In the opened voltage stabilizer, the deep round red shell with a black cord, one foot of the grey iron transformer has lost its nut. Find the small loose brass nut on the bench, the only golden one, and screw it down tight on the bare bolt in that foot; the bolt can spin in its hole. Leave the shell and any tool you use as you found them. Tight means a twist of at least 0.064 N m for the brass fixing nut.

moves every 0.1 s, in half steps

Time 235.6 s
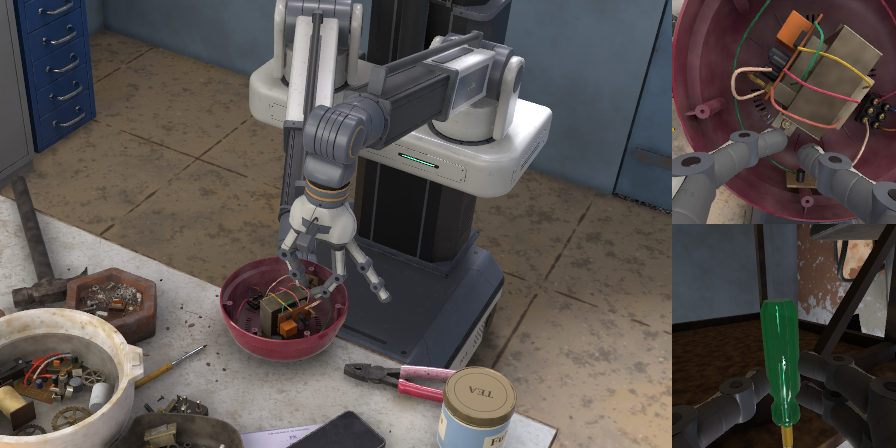C537 R503771520508498400600501508014t500484645i512515645m488514646e499763604 L506729520495600495408497539055t500518645i512494645m488398630e520676545

L500506500
L500502500502502500500
L500498502
hold
hold
Lt500498500
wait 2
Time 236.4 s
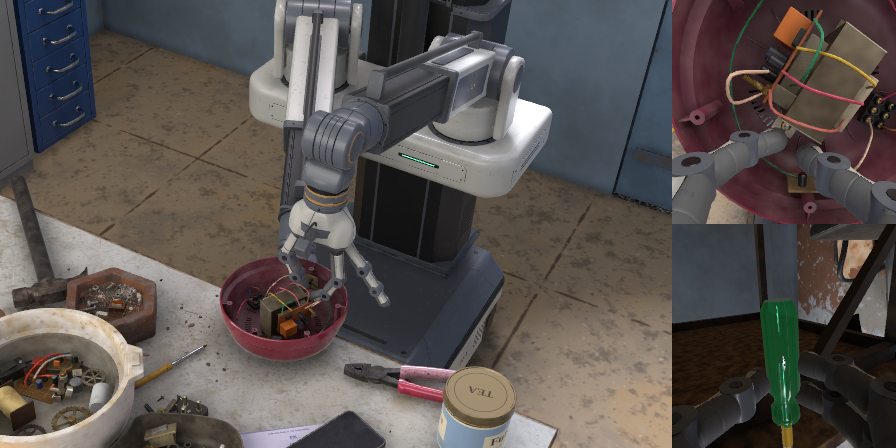C537 R503771520508498400600501508014t500484645i512515645m488514646e499763604 L506730519495600497409497540053t500516645i512494645m488398630e519677543

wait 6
Ri500482492m500486495 L500500502
L500504500500502498500
L500508498
L500510496502504496500
L500512496
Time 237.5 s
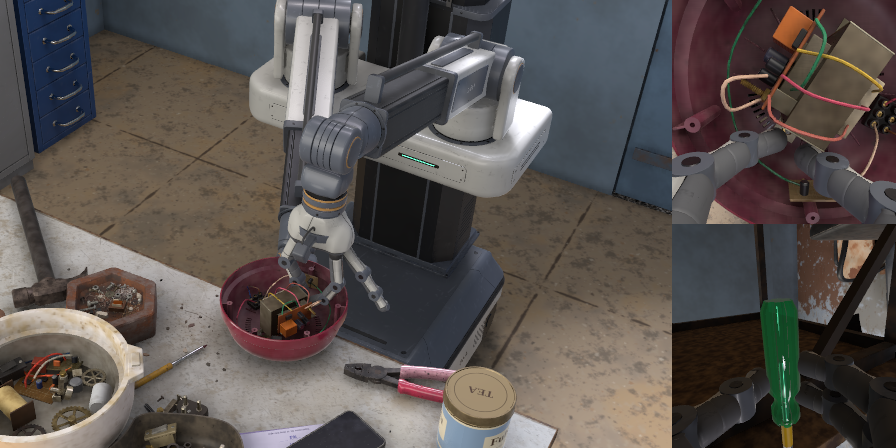C537 R503771520508498400600501508014t500484645i512515645m488514646e499763604 L506732519496600497409498542053t500516645i512494645m488398630e519678543

L500512498502504496500
L500510500
L500506500502502498500
L502502502
L502500502
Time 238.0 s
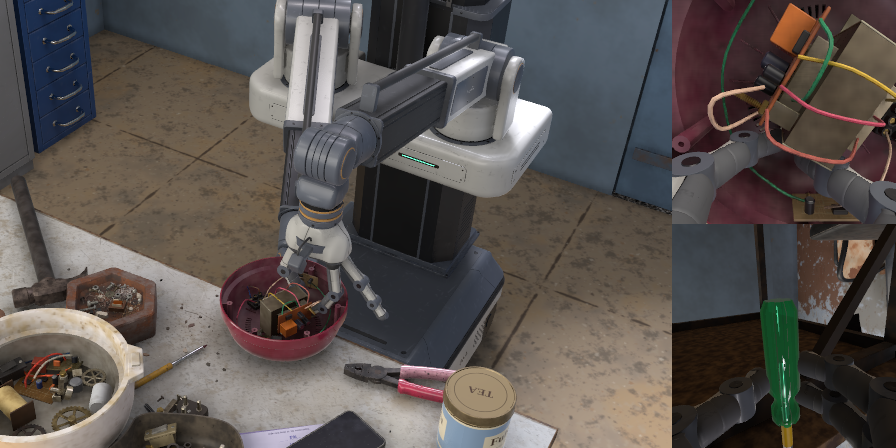C537 R503771520508498400600501508014t500484645i512515645m488514646e499763604 L506735518499600499410499544053t500516645i512494645m488398630e517681541

hold
hold
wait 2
L500498502
L498502502
L498506500
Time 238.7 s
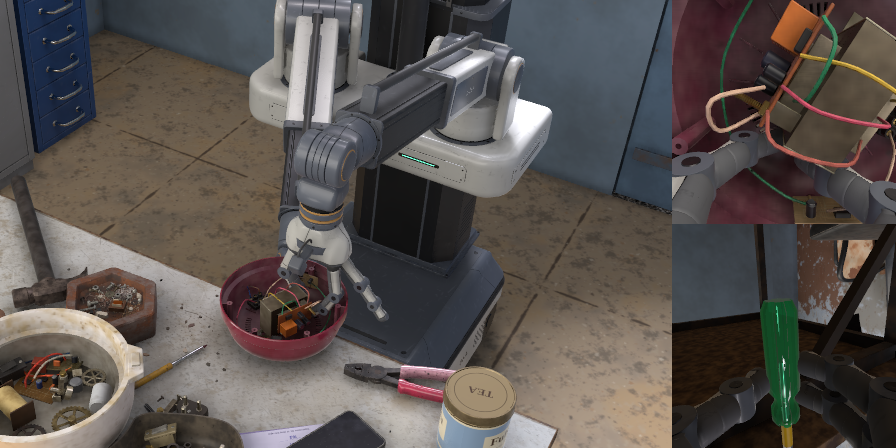C537 R503771520508498400600501508014t500484645i512515645m488514646e499763604 L506736518499600499410499543053t500516645i512494645m488398630e517681541

L498506500
L500506500
L500508500t500499500
L500510500t500498500
Lt500498500
L502510500
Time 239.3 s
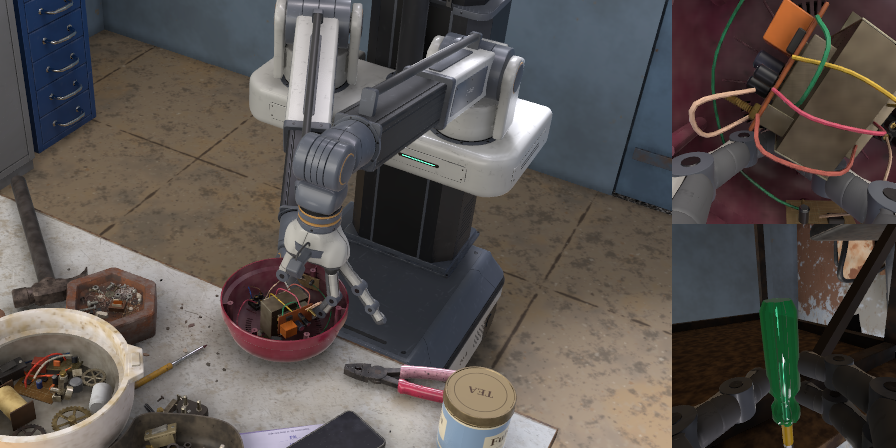C537 R503772520508498400600501508014t500484645i512515645m488514646e499763604 L506736518498600499410498544050t500512643i512493646m488398630e517682540

hold
Li500502500
hold
Li500503500
R502492500 Li500504499
R504492496
R504492494i500482493m500485494 L504508500
L502502502t500503502i500498501
R502492498 L500498502t500504502i500496501
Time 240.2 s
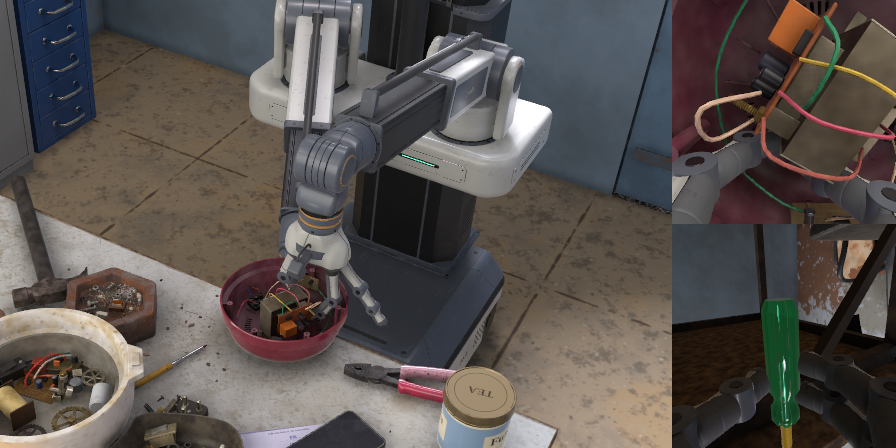C537 R503772519508498400600501508014t500484645i512515646m488514646e500763603 L506737518498600499410499543049t500512644i512495645m488398630e517683540

L500494502t500504501i500494501
L500492502498500500500t500503500i500494501
Lt500502498i500494501
Lt500501498
Lt500500498i500497501
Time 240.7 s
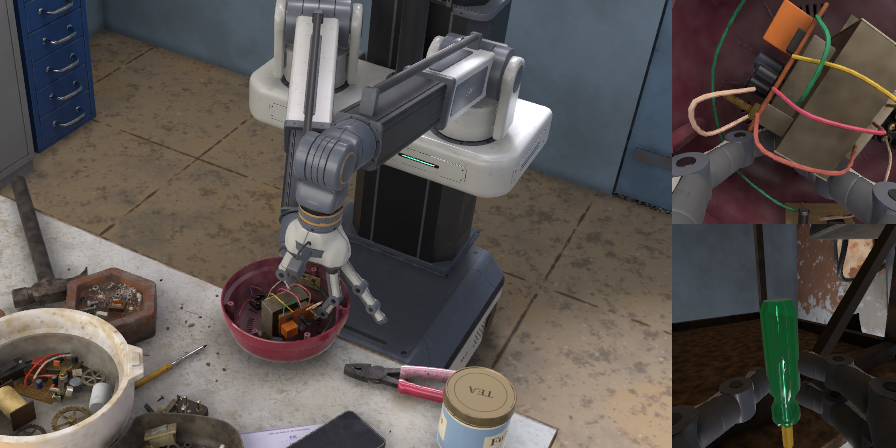C537 R504771518508498400600501508014t500484645i512515646m488514646e500763603 L506736518498600498410499544052t500514642i512491646m488398630e517682541

Lt500499500i500500501
Lt500501503i500504501
Lt500498503i500502501
Lt500499503i500506499
Lt500496502i500504499
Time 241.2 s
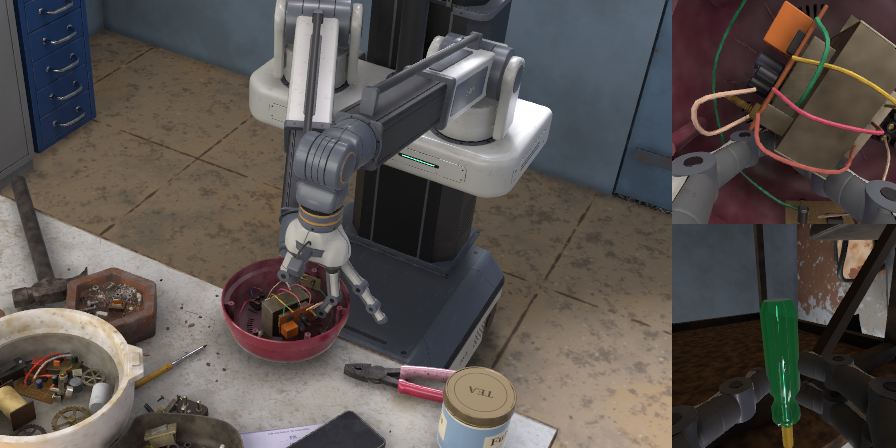C537 R503771518508498400600501508014t500484645i512515646m488514646e500763603 L506736518498600498410499543049t500512645i512494647m488398630e517682541

Lt500494500i500503498
Lt500493499i500502497
Lt500497499i500499498
L500498502t500499498i500499498
Lt500503498i500499499
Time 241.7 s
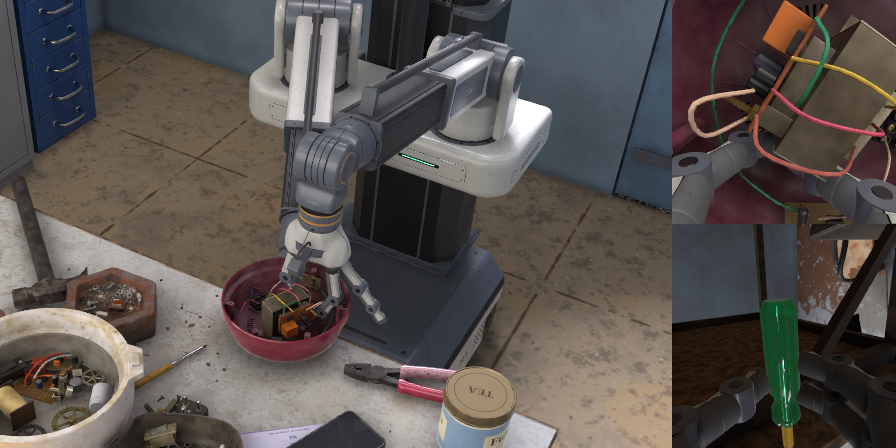C537 R504771518508498400600501508014t500484645i512515646m488514646e500763603 L506736518498600498410499543045t500508644i512494644m488398630e517682541

Lt500507499i500499500
Lt500507499i500500502
Lt500502500
Lt500496500i500501501
Lt500491499
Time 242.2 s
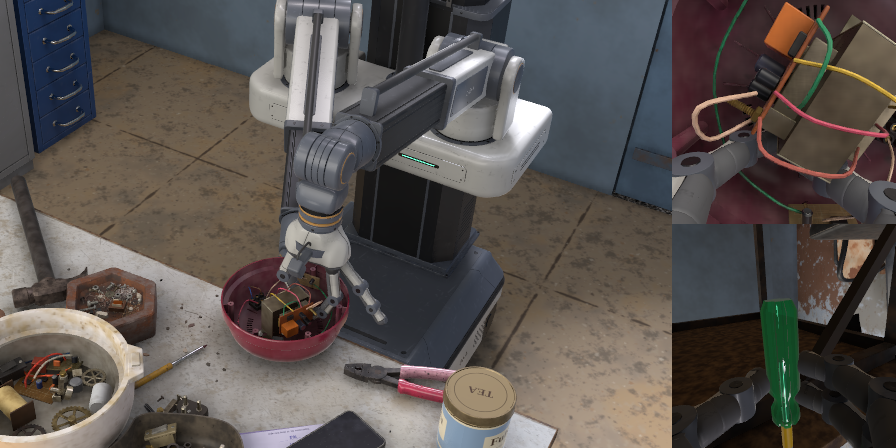C537 R504771518508498400600501508014t500484645i512515646m488514646e500763603 L506736517498600498410499543048t500511643i512493646m488398630e517682541

Lt500496501i500501500
Lt500496502i500503499
Lt500496502i500505497
Lt500494501i500507496
Lt500493498i500507495
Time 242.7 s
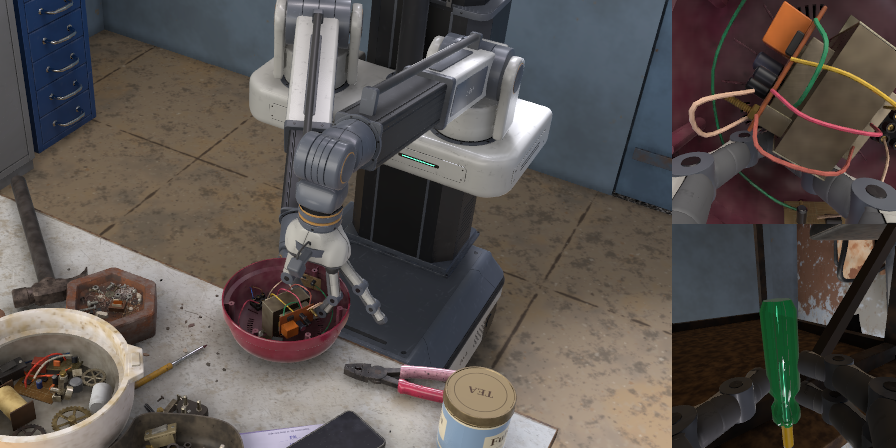C537 R504771518508498400600501508014t500484645i512515646m488514646e500763603 L506736517498600498410499543043t500506646i512494645m488398630e517682541

Lt500494496i500509495
Lt500499497i500510494
Lt500503499i500513494
Lt500504499i500514494
Lt500502498
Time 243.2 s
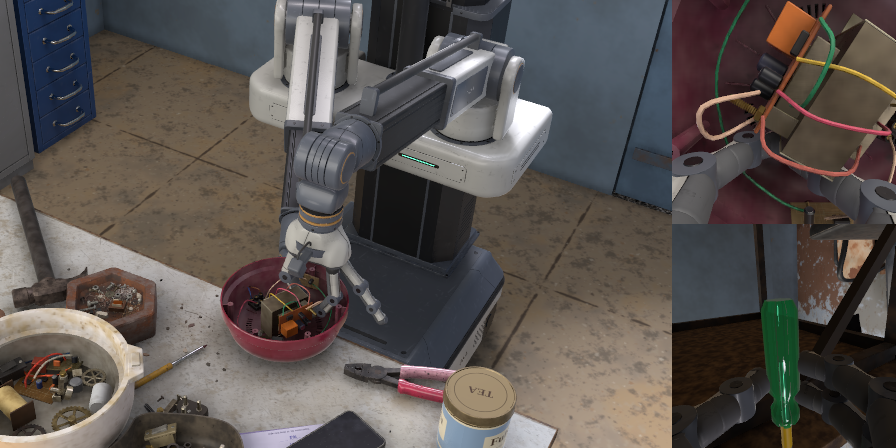C537 R504771518508498400600501508014t500484645i512515646m488514646e500763603 L506736518498600498410499543046t500511645i512498643m488398630e517682541

Lt500498497
Lt500491495i500508497
Lt500485493i500505498
Lt500483493i500502499
Lt500485495i500501499
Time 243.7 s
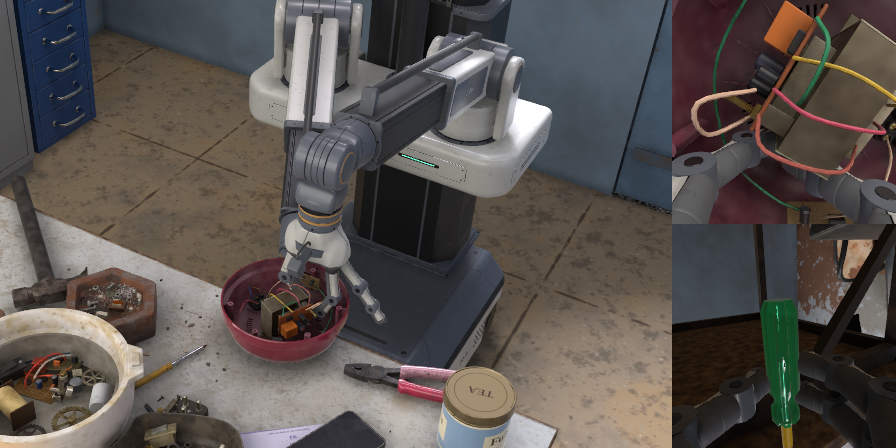C537 R503771518508498400600501508014t500484645i512515646m488514646e500763603 L506736517498600498410499544042t500505642i512494645m488398630e517682541

Lt500486495i500503497
Rt500520491m500485493 Lt500486495i500506496
Lt500489495i500509495
Lt500493495i500515493
Lt500499497i500515493
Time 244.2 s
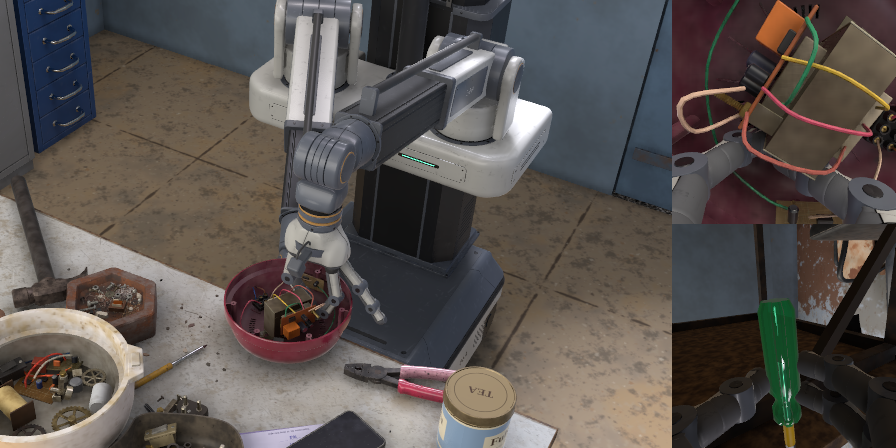C537 R504771518508498400600501508014t500484645i512515646m488514646e500763603 L506736518498600498410499544040t500502642i512490646m488398630e517682541

Lt500505499
hold
hold
Lt500499502i500502501
Lt500496502
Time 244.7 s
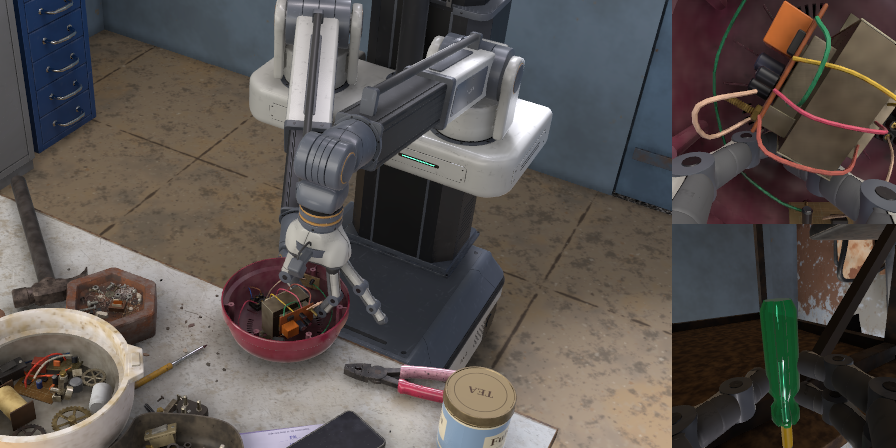C537 R504771518508498400600501508014t500483645i512515646m488514646e500763603 L506736517498600498410499543043t500507643i512495645m488398630e517682541

Lt500493501i500502502
Lt500492498i500503500
Lt500493495i500505498
Lt500499497i500507496
Lt500505502i500504497
Lt500522507i500503497
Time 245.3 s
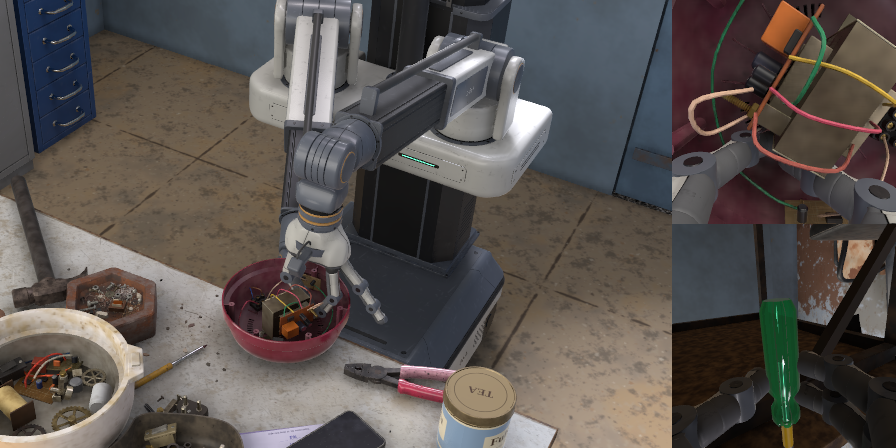C537 R504771518508498400600501508014t500483645i512515646m488514646e500763603 L506736517498600498410499543042t500505643i512494646m488398630e517682541

Lt500527508i500500499
Lt500528506i500497501
Lt500528504i500495503
Lt500525503i500490505
Lt500523502i500486505
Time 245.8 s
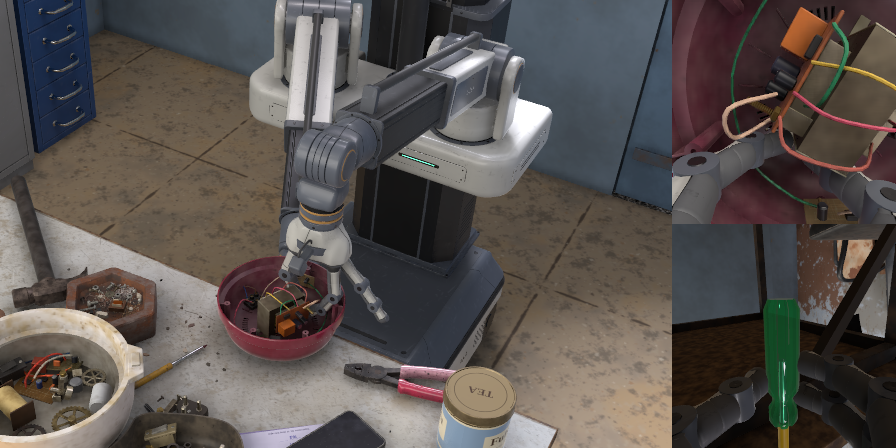C537 R503771518508498400600500508014t500483645i512515646m488513645e500763603 L506735517499600497410500543056t500521649i512497645m488398630e517681541

Li500484506
hold
Li500486504
hold
hold
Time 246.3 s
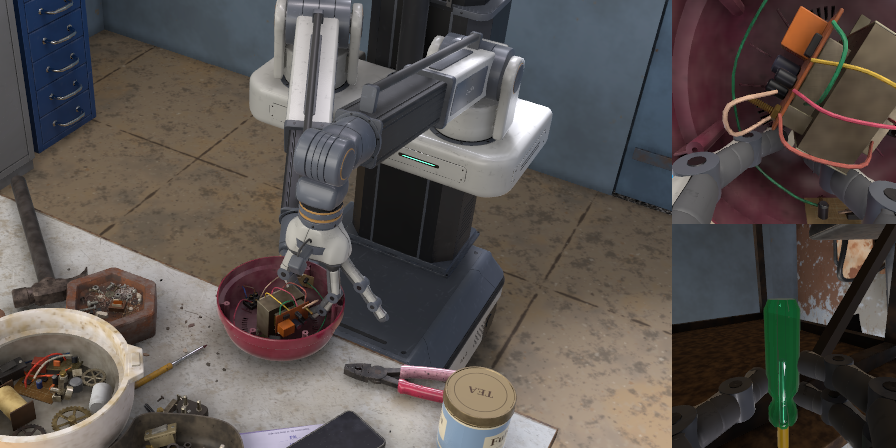C537 R503771518508498400600500508014t500483645i512515646m488513645e500763603 L506735517499600497410500543058t500522649i512494647m488398630e517681541

hold
L498504502
L500502502
hold
L502504500
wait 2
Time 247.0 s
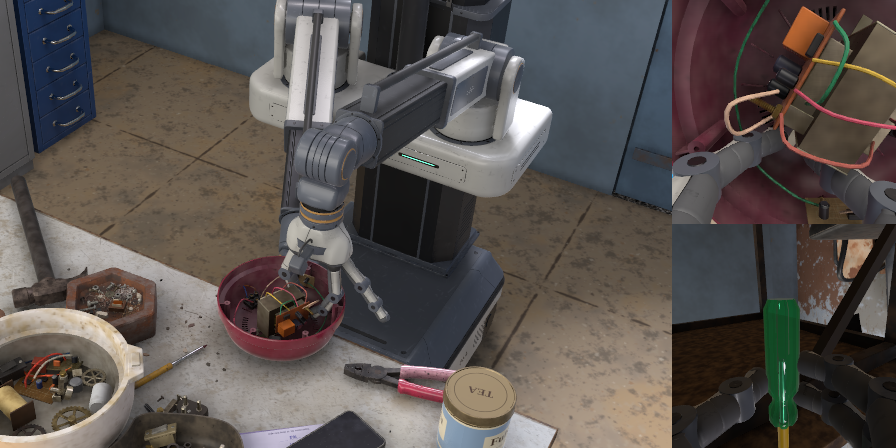C537 R503771518508498400600500508014t500483645i512515646m488513645e500763603 L507735517499600497410500543059t500522649i512494647m488398630e517681541

hold
Rt500521490i500482492m500487495 L500500502
L500496502
L498494504
L498494504i500502498
L494494506500500502500t500511500i500506497
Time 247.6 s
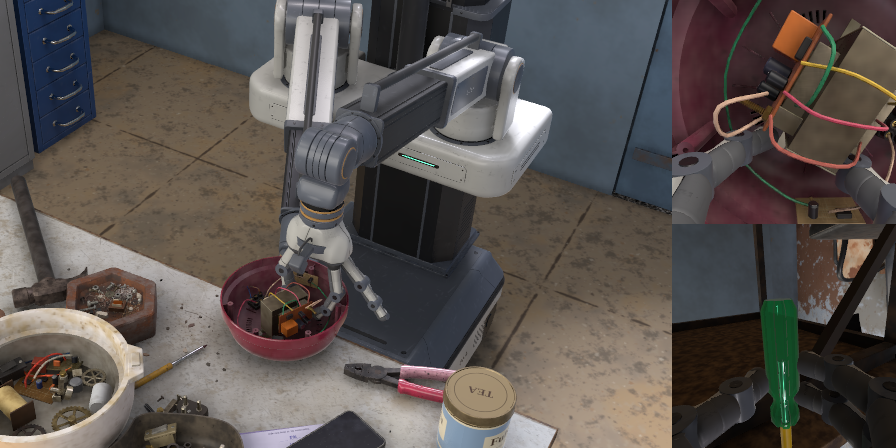C537 R504771518508498400600501508014t500483645i512515646m488513645e500763603 L506734517499600498410500543079t500540651i512489648m488398630e517680541

L492496506t500511500i500506497
Lt500510499i500503498
L496496504t500510499i500500499
Lt500511499i500497501
Lt500511498i500495502
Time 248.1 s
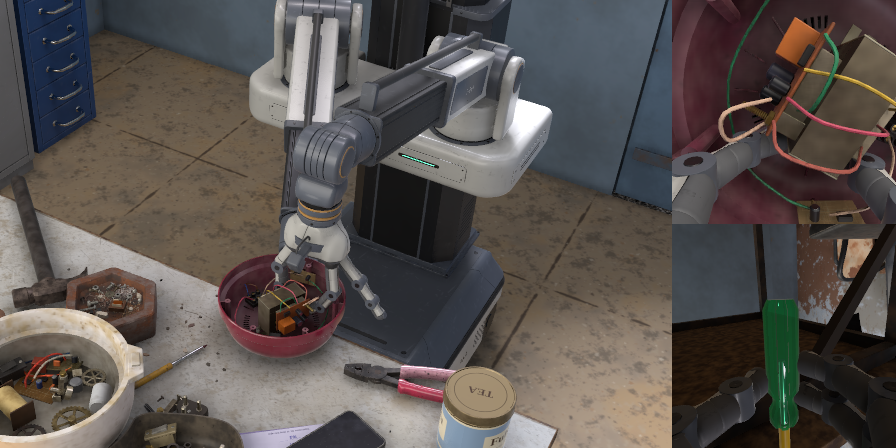C537 R503771518508498400600501508014t500483645i512515646m488513645e500763603 L505734518498600498410499543085t500549651i512495645m488398630e517680541

Lt500511498
Lt500511498
hold
hold
hold
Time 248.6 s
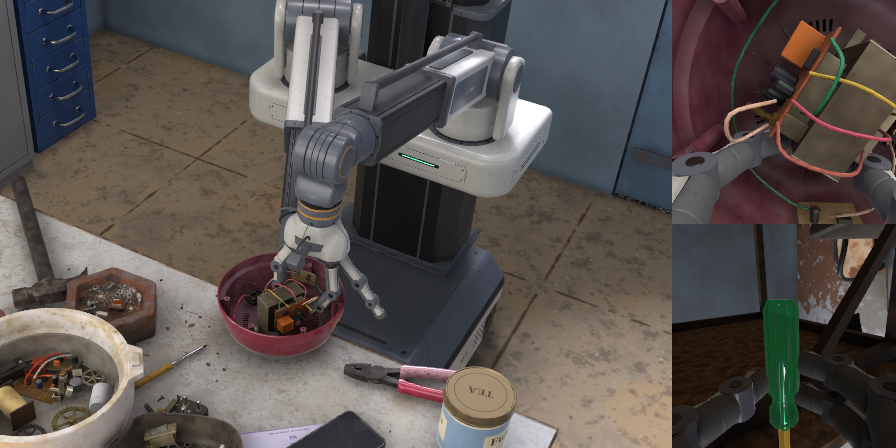C537 R503771518508498400600500508014t500483645i512515646m488513645e500763603 L506734518498600498410499543088t500552650i512496645m488398630e517680542

hold
Lt500506496
Lt500501497
hold
Li500496501
Lt500503499i500498501
Lt500504498i500499500
Lt500503498
hold
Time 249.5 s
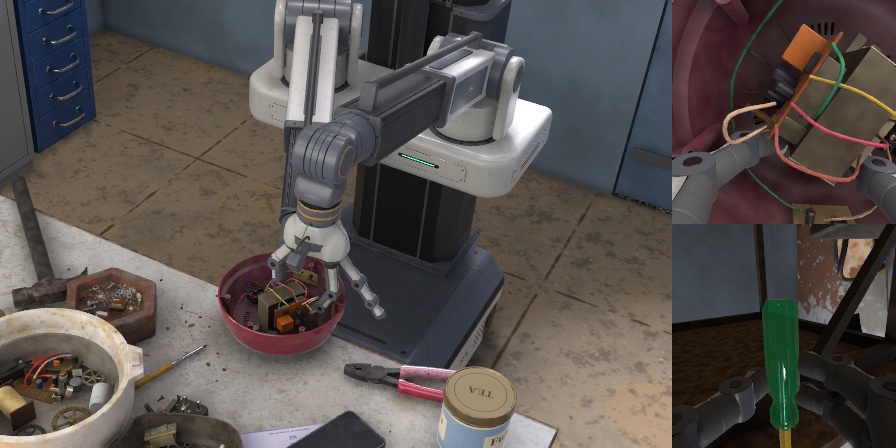C537 R503771518508498400600501508014t500483645i512515646m488513645e500763603 L505734518498600498410499543087t500550646i512494645m488398630e517680541

hold
hold
L504490504
L510484504
L514482505t500502499
L514486505502500500500t500501499
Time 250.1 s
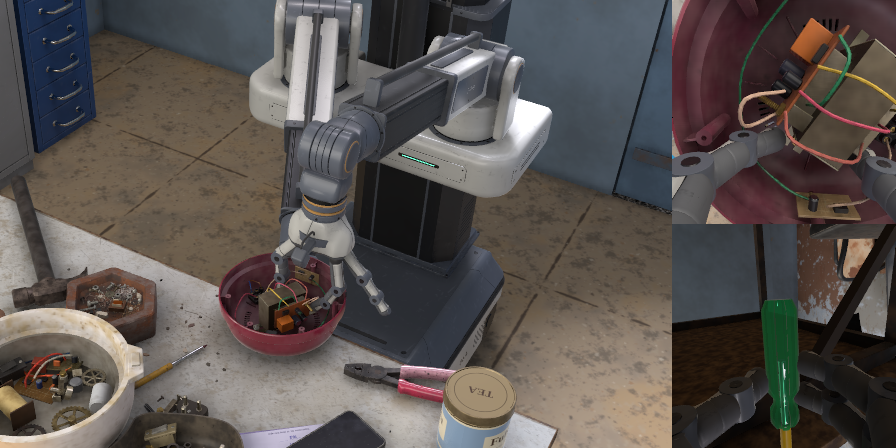C537 R504771518508498400600501508014t500483645i512515646m488513645e500763603 L507732518498600498410499543090t500552646i512493646m488398630e518679542

hold
Lt500501499
L500496502
Lt500501499
Lt500501498
Lt500483501
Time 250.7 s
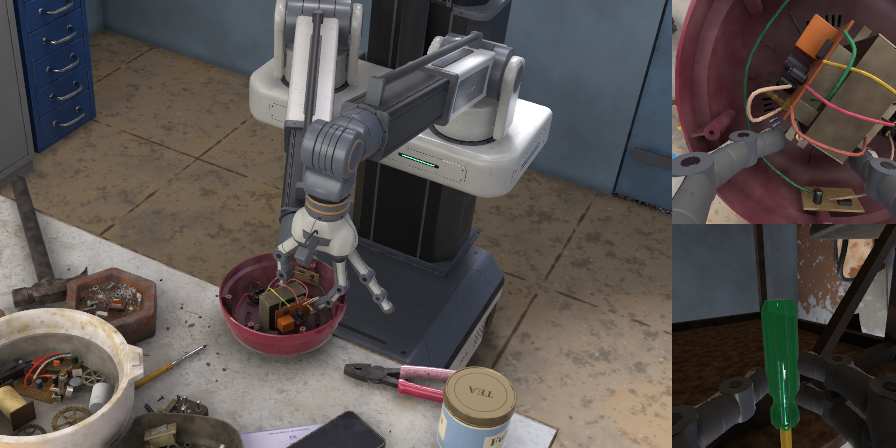C537 R504771518508498400600501508014t500483645i512515646m488513645e500763603 L508732519498600499410499543090t500553644i512493646m488398630e519678541

Lt500484502
Lt500486502
Lt500486501
Lt500486501
Lt500486500
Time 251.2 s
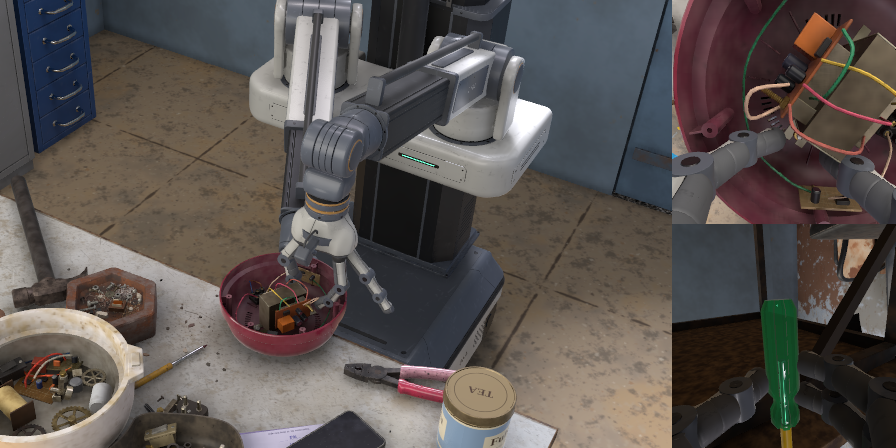C537 R504771518508498400600501508014t500483645i512515646m488513645e500763603 L508732519498600499410499543068t500530646i512493646m488398630e519678542

Lt500485499
Lt500490499
hold
hold
hold
Lt500495500
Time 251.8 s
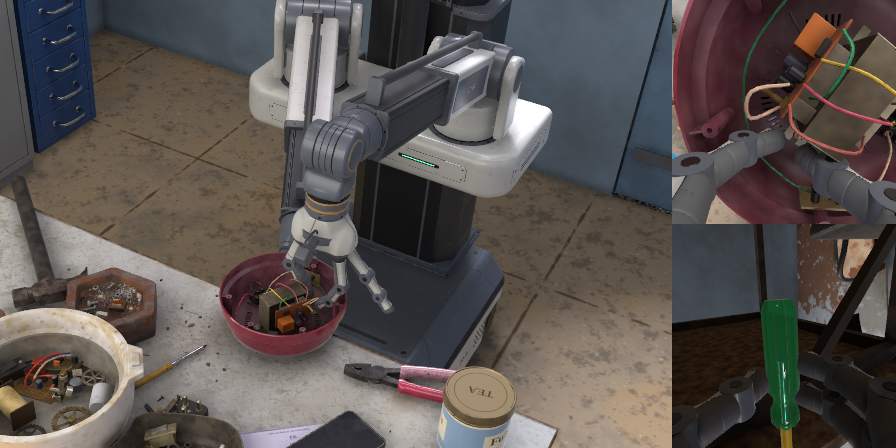C537 R504771518508498400600501508014t500483645i512515646m488513645e500763603 L508732519498600499410499543053t500516646i512493646m488398630e519678542

Lt500495500
hold
Lt500498500
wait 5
L494498504500508500500
L490502506500514500500
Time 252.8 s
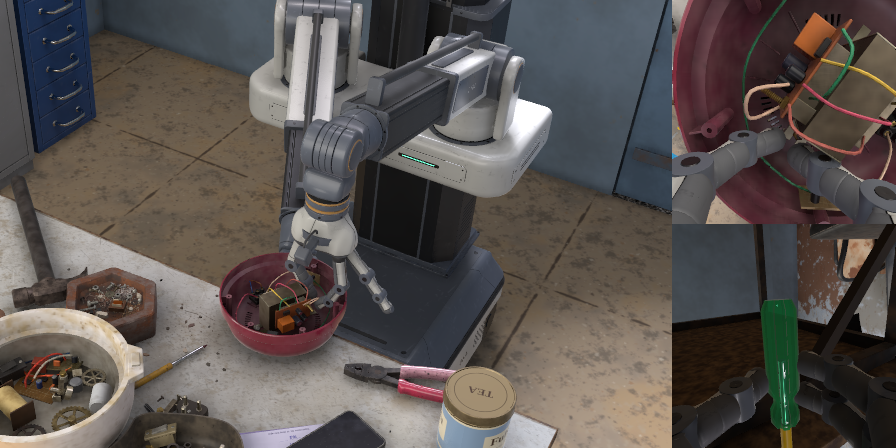C537 R504771518508498400600501508014t500483645i512515646m488513645e500763603 L508732519498600499411499545048t500511646i512493646m488398630e519678542

L488506506
L492508506
L496506504
hold
hold
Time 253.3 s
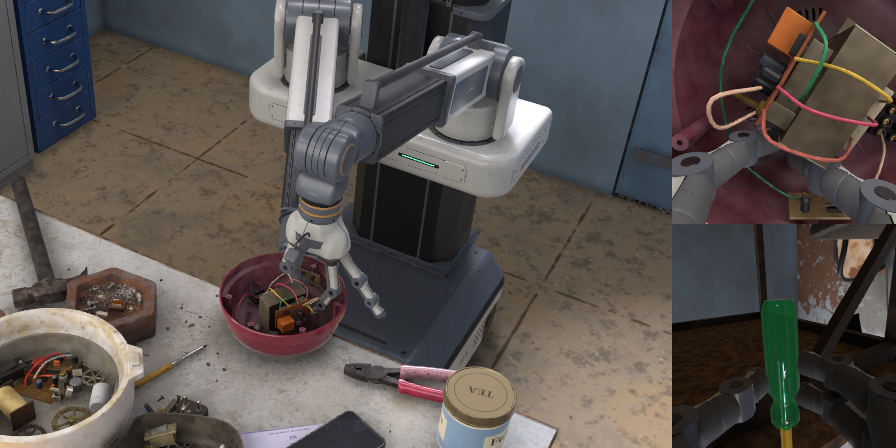C537 R504771518508498400600501508014t500483645i512515646m488513645e500763603 L506734519498600499413499549048t500511646i512493646m488398630e517680542

hold
L500500502
L498502502
Rt500522490m500488496 L498504502
L498504502
L500504502
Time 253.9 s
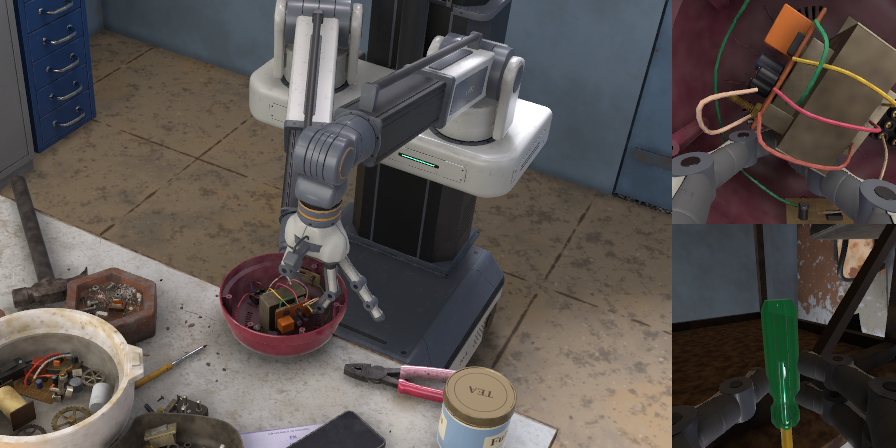C537 R503771518508498400600501508014t500483645i512515646m488514646e500763603 L505735519498600499413499549048t500511646i512493646m488398630e517681542

L500504502
L500504502
L500504502t500497498
L500504502t500496497i500501499
L502506502t500495496i500503498
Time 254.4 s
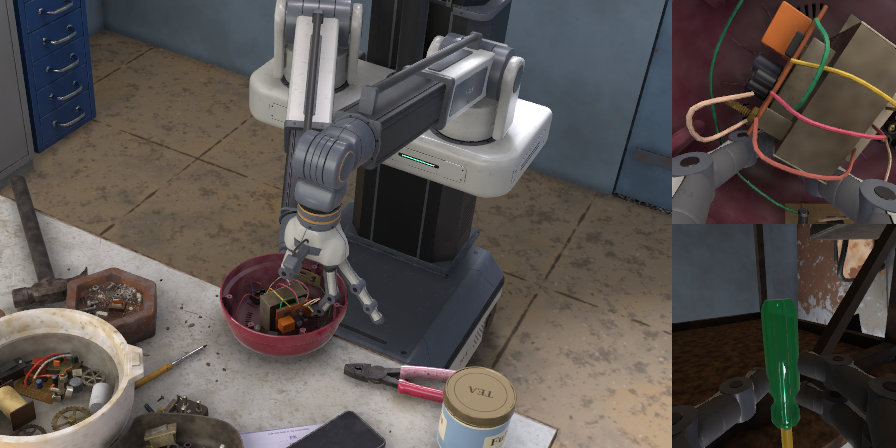C537 R503771518508498400600501508014t500483645i512515646m488514646e500763603 L505737519498600499413499549046t500508644i512493645m488398630e517682542

Lt500497498
hold
Lt500499501
Lt500498501
Lt500497500
Lt500496499
L500502500t500496497
hold
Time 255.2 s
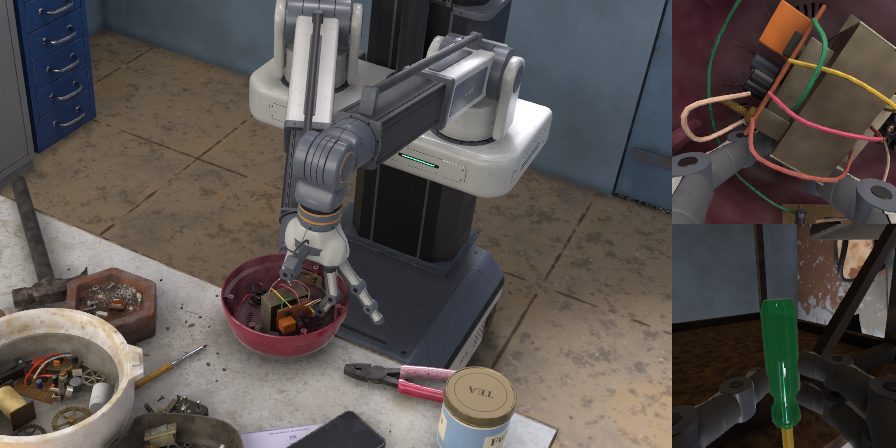C537 R504771518508498400600501508014t500484645i512515646m488514646e500764603 L506737519498600499413499549044t500506643i512493645m488398630e517683542

Rt500521490m500487495 L498502498t500499497
R500494504 L498500498t500499497
L498500496
hold
R502494502 Lt500497499
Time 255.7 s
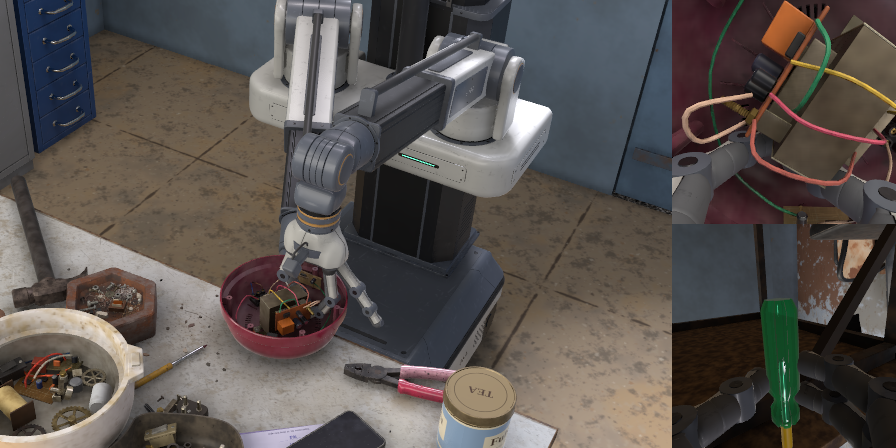C537 R503771519508498400600501508014t500483645i512515646m488514646e500764603 L505737518498600499413499549044t500507641i512494644m488398630e517683541

L500502500t500496500
L500504500t500494501
Lt500494501
L500508502t500494500
Lt500495498
Lt500496497
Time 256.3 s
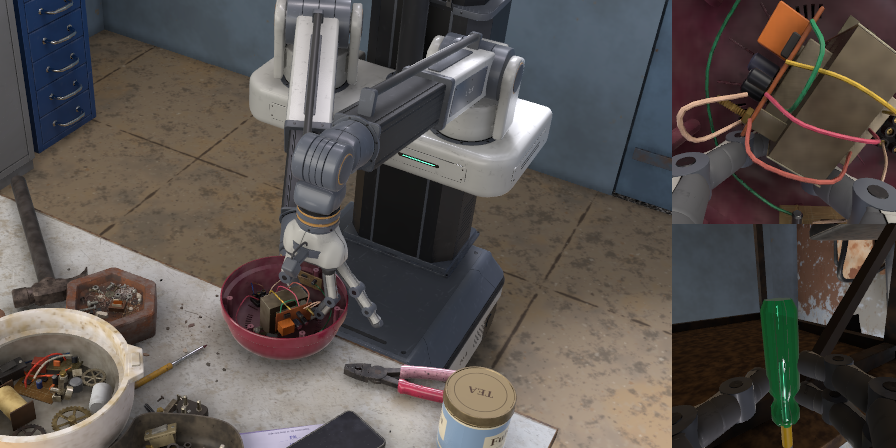C537 R504772519508498400600501508014t500483645i512515646m488514646e500764603 L505737518498600499413499549042t500504643i512492645m488398630e517683541

Lt500501498
Lt500504499
L500508502t500505499
Lt500499498i500506499
Lt500493497i500508499
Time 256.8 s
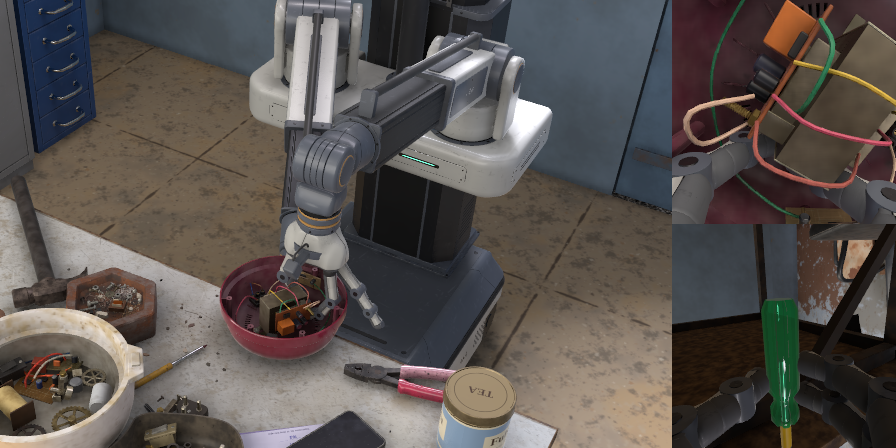C537 R504772519508498400600501508014t500483645i512515646m488514646e500764603 L506737518498600499413499549045t500509641i512495643m488398630e517683541

Lt500487497i500508499
Lt500488498i500508500
Lt500488498i500509499
Lt500486496i500511497
Lt500484493i500513495
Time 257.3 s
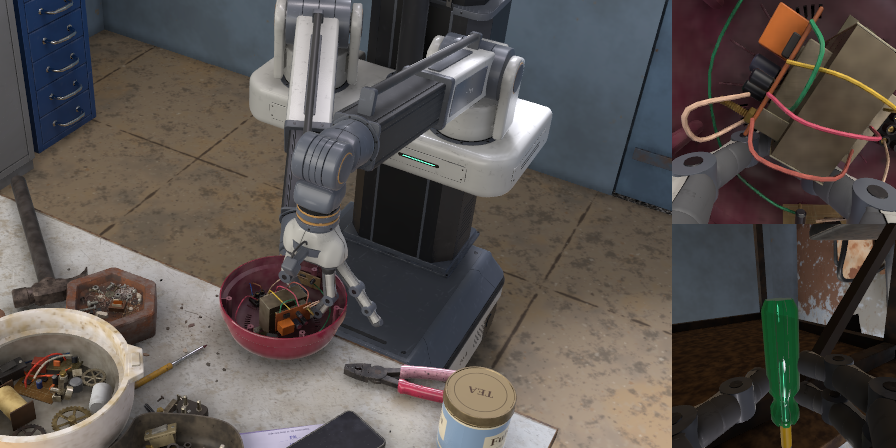C537 R504772519508498400600501508014t500483645i512515646m488514646e500764603 L505737518498600498413499549041t500504644i512494646m488398630e517683541

Lt500485492i500514493
L502512500t500489494
Lt500492495
Lt500495496i500515492
Lt500497497
Lt500497497i500515492
Lt500496496
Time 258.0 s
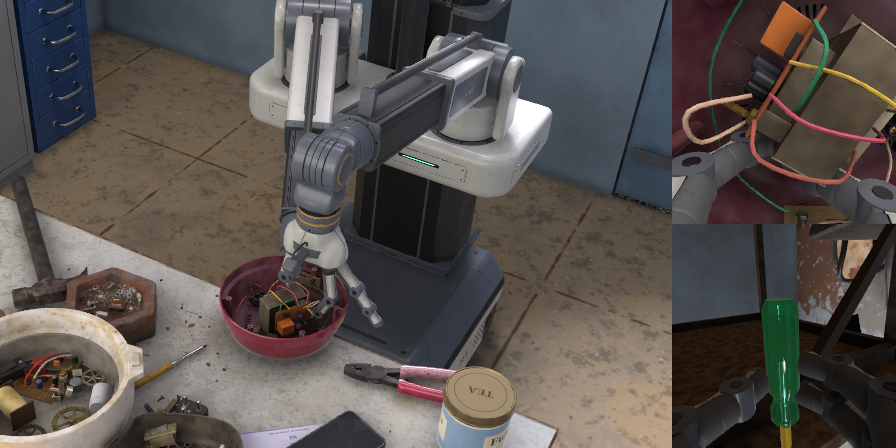C537 R504772519508498400600501508014t500483645i512515646m488514646e500764603 L505737518498600498413499549043t500506643i512495644m488398630e517683541

Lt500493495i500515492
R500492500 L500510502t500489494
L500512502t500486493i500514492
R502492500 L502512502t500484493
R502492500 L502514502
Lt500485494i500514493
Lt500484493i500513494
Lt500483492i500513495
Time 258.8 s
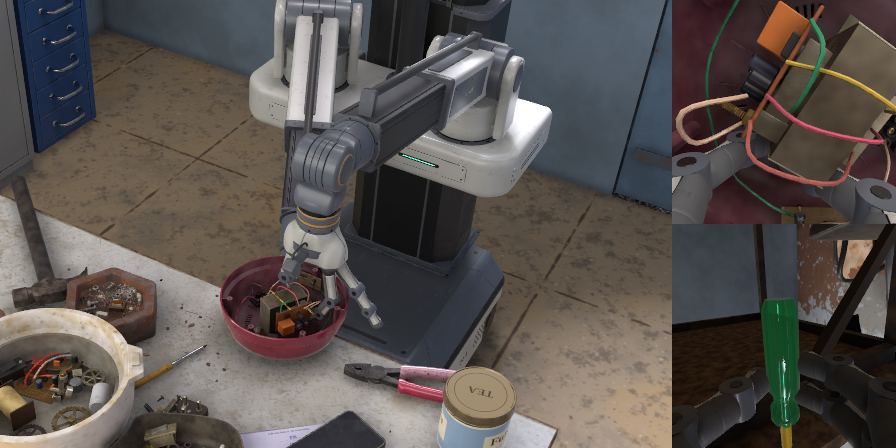C537 R504771519508498400600501508014t500483645i512515646m488514646e500764603 L505737518498600498413499549041t500504642i512493644m488398630e517683541

Lt500483491i500513495
Lt500485491i500512496
Lt500487492i500512496
Lt500490494
R500492500498498500500 Lt500491494i500511497
R500492500498492500500 Lt500493495
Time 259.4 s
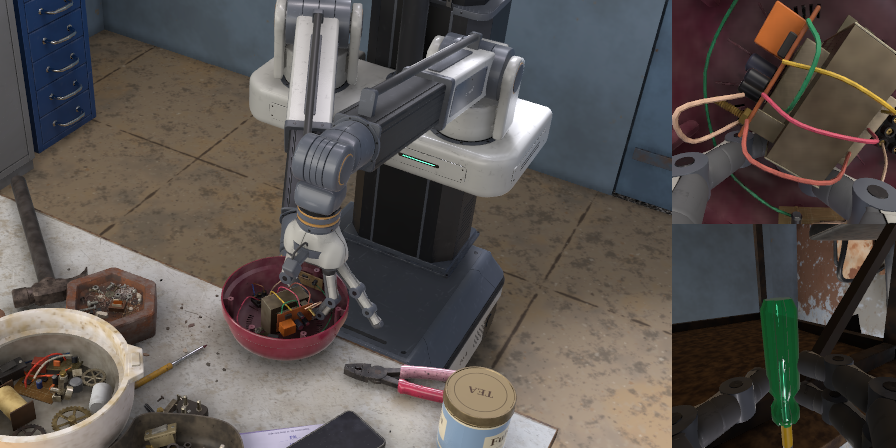C537 R504771519508498400600501508014t500483645i512515646m488514646e500764603 L505737518498600498413499549041t500503642i512492644m488398630e517683541

R498492500498486500500 Lt500494496i500510498
R498490500500484500500 Lt500494496
R498492500500484500500 Lt500494495i500509499
R498492500498482500500i500481492m500486494 Lt500493495i500509499
R496492500498482500500 Lt500491494
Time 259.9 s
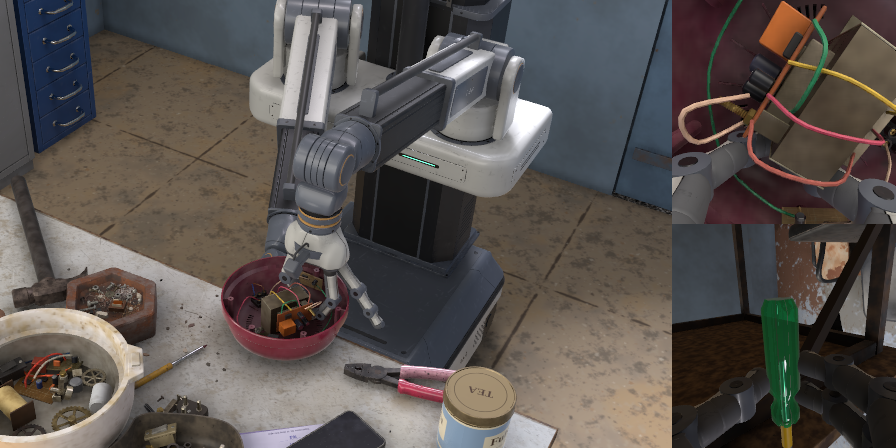C537 R504771518521498402598501521014t500484645i512515646m488514646e493764602 L506737518498600498413499549042t500505641i512494644m488398630e517683541

R498490502500482500500 Lt500489494i500509499
R498490502500484500500 Lt500486493
R500492500498484500500 Lt500484492i500509499
R500492500498482498500 Lt500483491i500510498
R498490500500482498500 Lt500482490i500511497
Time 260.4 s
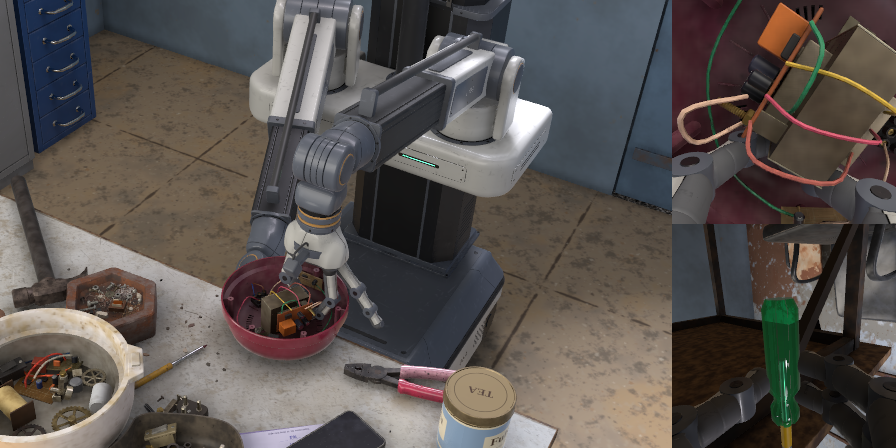C537 R503771519535498406594501535014t500484645i512515646m488514646e486764599 L505737518498600498413499549041t500504642i512494645m488398630e517683541

R498490500500482500500 Li500512496
R498490500498484500500
R498492500498486500500t500522489i500484493m500485493
hold
R502492500500496500500
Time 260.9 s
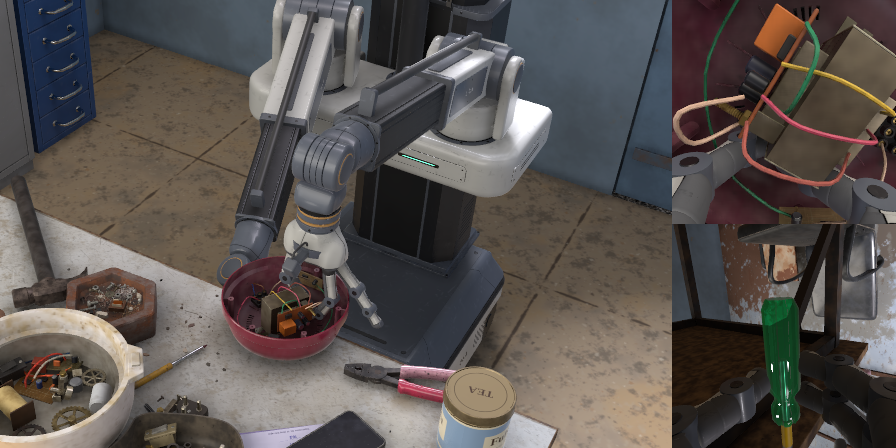C537 R503771519546498411589501546014t500484645i512516646m488514646e480764596 L505737518498600498413499549040t500502642i512493645m488398630e517683541

hold
hold
R498492500498494500500 L502516504
R498492500498488500500
R498492500498484500500
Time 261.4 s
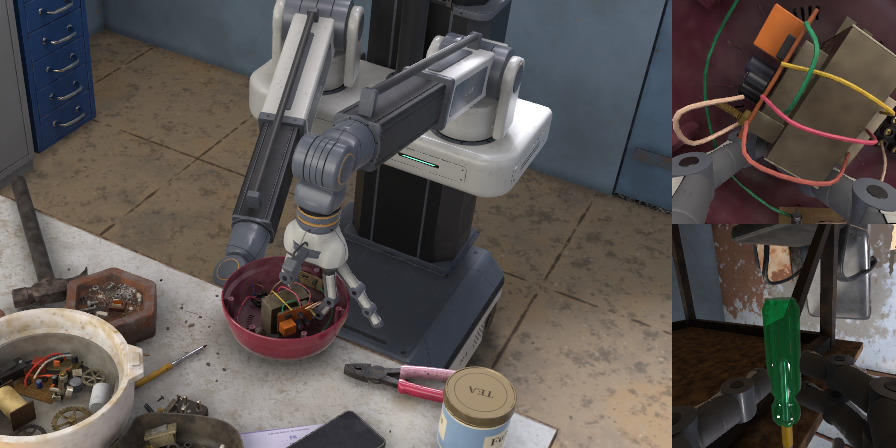C537 R503771518549498413587501549014t500484644i512516646m488514646e478764595 L505737518498600498413499549039t500502642i512493645m488398630e517683541

R500492500500484500500 L502518506
R500490500500484500500
R498492500498484500500
R498492500498484500500t500520491i500482493m500484493
R500492500498482500500
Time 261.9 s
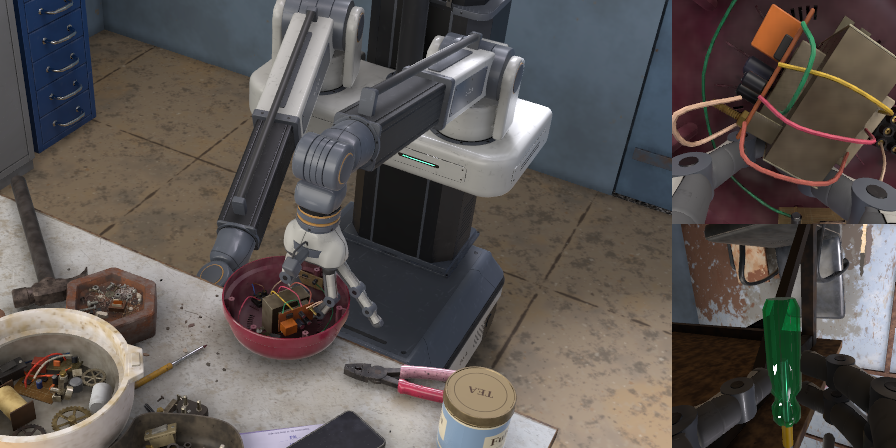C537 R503771518560498420580501560014t500485644i512516646m488515646e472765590 L505737518498600498413499549039t500502641i512493645m488398630e517683542

R500492500500482500500
R498492498500484500500
R498492498500484500500
R500492500498484498500
R500492500498484498500
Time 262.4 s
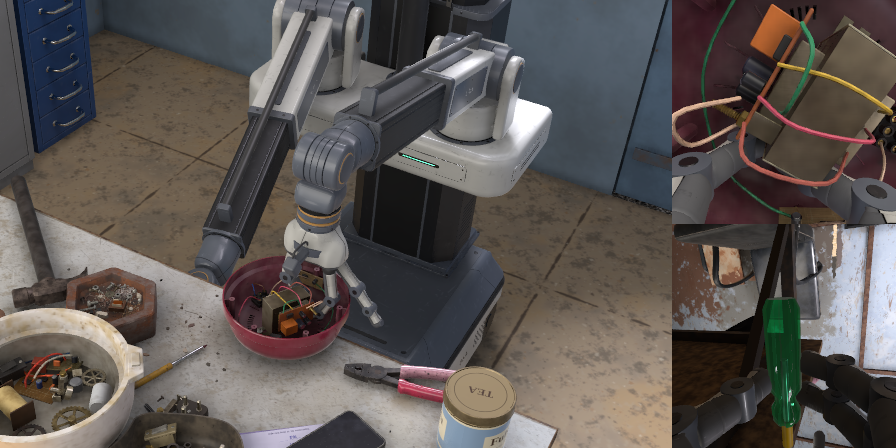C537 R503771518571498430570501571014t500485644i512517646m488515646e467765584 L505737518498600498413499549039t500502641i512493645m488398630e517683542

R500492500500484500500
R498492498500482500500
R498492498498484500500
R498492498498490500500i500481492
hold
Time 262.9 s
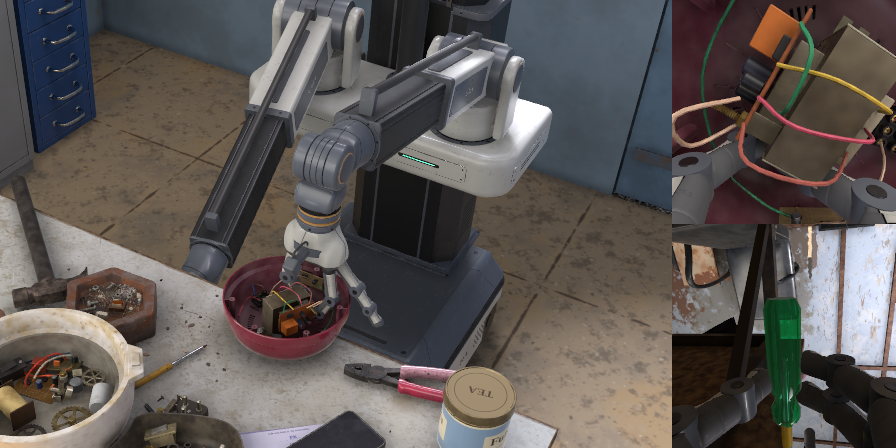C537 R503771518579498439561501579014t500485644i512517646m488515646e462765579 L505737518498600498413499549039t500502641i512493645m488398630e517683542

hold
hold
hold
hold
hold
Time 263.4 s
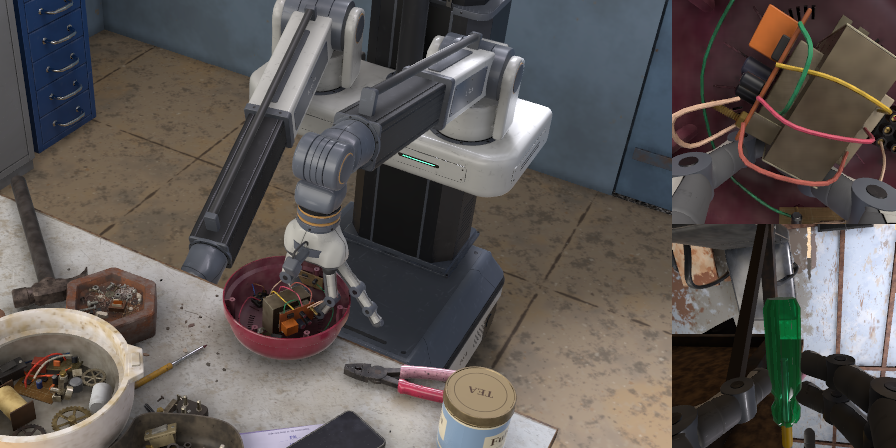C537 R503771518579498439561501579014t500485644i512517646m488515646e462765579 L505737518498600498413499549039t500502641i512493645m488398630e517683542

hold
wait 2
L500512502
L500508502
R500494502 L502502502
L502498502
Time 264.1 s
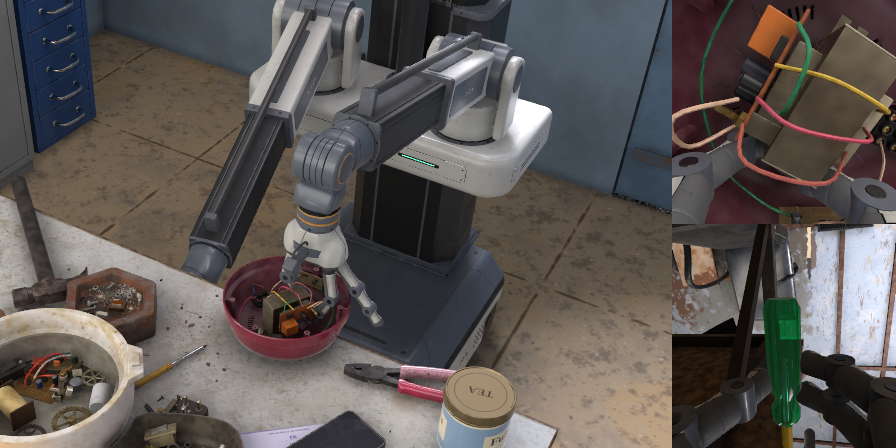C537 R503771518579498439561501579014t500485644i512517646m488515646e462765579 L505737518498600498413499549039t500501642i512493645m488398630e517683542

R500496502 L502494502
R502496502 L502492504500502500500
L502488504
L502484502t500508504i500507496
L504478502t500513505i500510495
